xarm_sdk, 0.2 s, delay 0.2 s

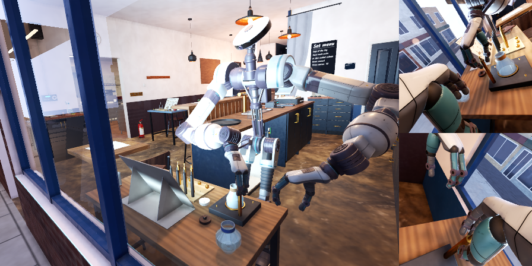R 564 217 879, 5 2 -100, 74 68 5, 22, tips 21 37 153, 34 78 154, 9 80 154. L 569 432 893, 13 -23 -96, -47 84 -27, 68, tips 21 -14 153, 34 -102 155, 9 -102 154. Base. Camera 1310 657 1338, -73 -65 -22, -65 76 -6
right.set_servo_cartesian([564.4, 217.4, 879.0, 177.2, 1.0, 132.5])
right.set_gripper_position(154)
right.move_thumb(21.4, 37.0, 152.8)
right.move_index(34.2, 78.4, 154.2)
right.move_middle(8.6, 79.6, 154.0)
left.set_servo_cartesian([568.5, 432.3, 892.7, -164.6, -0.1, -150.7])
left.set_gripper_position(484)
left.move_thumb(21.3, -14.0, 153.2)
left.move_index(33.6, -102.0, 154.6)
left.move_middle(8.7, -102.2, 154.5)
base.move(0.0, 0.0, 0.0)

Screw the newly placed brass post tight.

right.set_servo_cartesian([567.1, 216.0, 880.8, 177.3, 0.0, 169.8])
right.set_gripper_position(148)
right.move_thumb(21.4, 37.7, 152.8)
right.move_index(33.2, 78.4, 154.2)
right.move_middle(8.6, 79.2, 154.0)
left.set_servo_cartesian([568.8, 431.8, 891.9, -164.7, -0.2, -150.7])
left.set_gripper_position(485)
left.move_thumb(21.3, -14.1, 153.3)
left.move_index(33.6, -102.2, 154.6)
base.move(-0.1, 0.1, 0.0)
